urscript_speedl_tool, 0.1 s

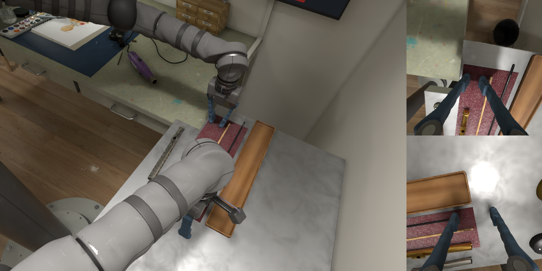R 48 623 227, -1 100 -1, -46 -2 -89, 79. L 123 629 572, 0 100 0, 89 0 -45, 23. Camera 1445, 9 78 62, 99 -12 0

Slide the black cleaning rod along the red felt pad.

speedl(in_tool([-0.007, -0.102, -0.001, 0.00, 0.00, 0.00]), a=5) # right
rq_move(91) # right
speedl(in_tool([0.001, -0.001, 0.000, 0.00, 0.00, 0.00]), a=5) # left
rq_move(208) # left
